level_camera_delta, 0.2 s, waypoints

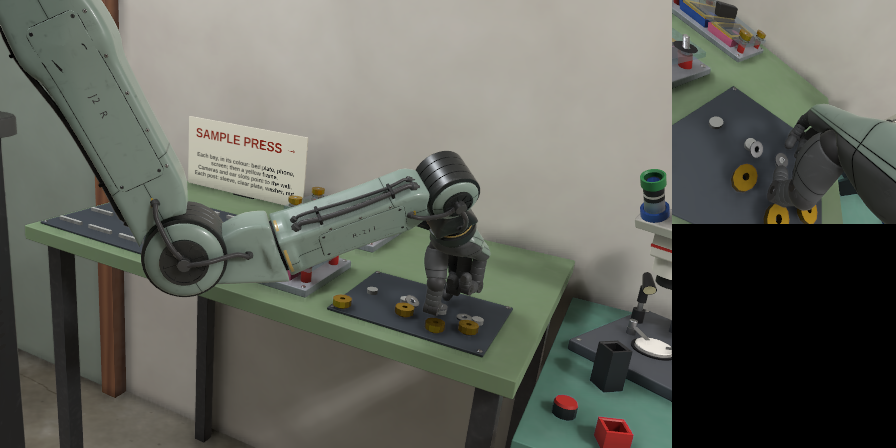R 206 423 920, 1 100 1, 50 -1 87, 19, tips 22 30 129, 23 83 131, 8 52 90, -13 49 79. Camera 431, 3 31 95, 100 -8 0

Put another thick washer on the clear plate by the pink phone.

R500503500500500500501t500500500i500500500m500500500r500500499
